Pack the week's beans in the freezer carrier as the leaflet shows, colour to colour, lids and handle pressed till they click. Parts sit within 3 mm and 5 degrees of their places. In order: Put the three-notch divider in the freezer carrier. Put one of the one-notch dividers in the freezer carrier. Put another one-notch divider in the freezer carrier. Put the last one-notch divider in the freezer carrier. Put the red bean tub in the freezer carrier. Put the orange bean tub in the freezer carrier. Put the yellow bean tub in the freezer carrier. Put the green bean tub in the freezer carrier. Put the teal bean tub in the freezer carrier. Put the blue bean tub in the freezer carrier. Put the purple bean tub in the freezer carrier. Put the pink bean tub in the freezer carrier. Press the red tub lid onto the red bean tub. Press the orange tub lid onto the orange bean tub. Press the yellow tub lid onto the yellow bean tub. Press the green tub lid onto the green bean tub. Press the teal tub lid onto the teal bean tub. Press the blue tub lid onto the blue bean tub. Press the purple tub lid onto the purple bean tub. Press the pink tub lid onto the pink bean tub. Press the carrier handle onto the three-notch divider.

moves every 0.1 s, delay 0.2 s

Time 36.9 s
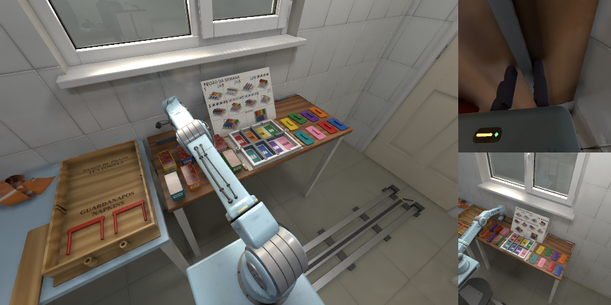C546 R433661442492599515455483588027e473596362

R514499506500500500473
R508499502
hold
hold
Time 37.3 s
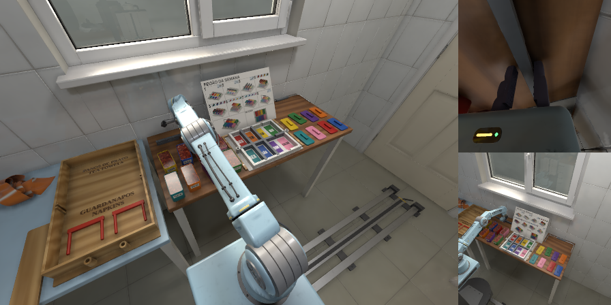C546 R439661444492599514455484588023e476596364

hold
hold
hold
R501489500
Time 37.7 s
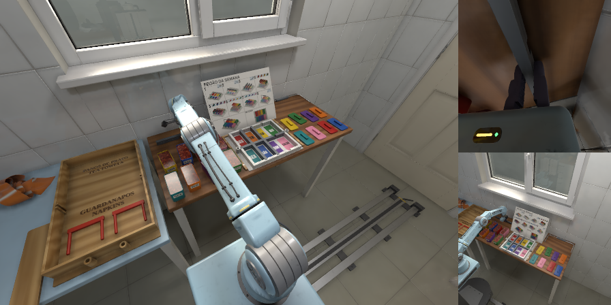C546 R439661444492599514455484588013e476595364

R501479499
R504478493
R508485486
R514483479500498500500
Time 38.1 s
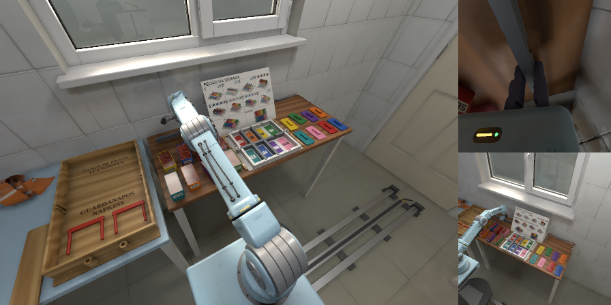C546 R440655444492599514455484588013e476593364

R519480474500497499500
R525478472499496500500
R533477471499493500500e524448481
R542477475499489500500e532453484
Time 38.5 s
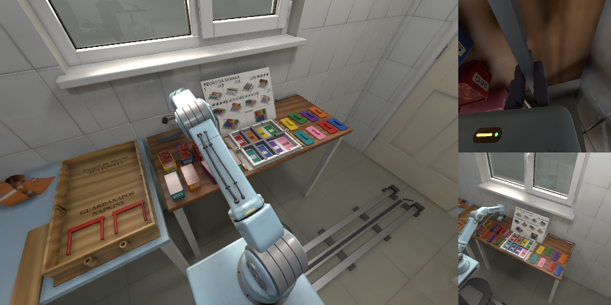C546 R446648434492599514452484586013e477574356

R547480481500485501500
R548486489500483501500
R548491496499482501500
R546495502499482501500
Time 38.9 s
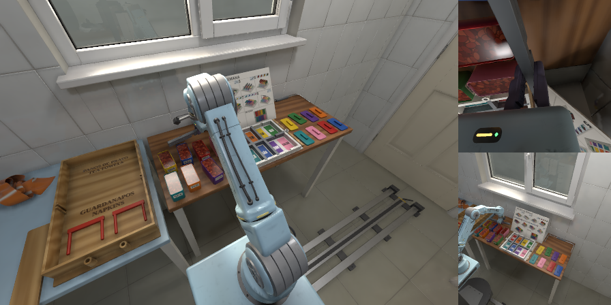C546 R465639424488599513437483576013e490554349

R546497506500481501500
R545499508500481501500
R543500509500482501500
R544500510500481501500
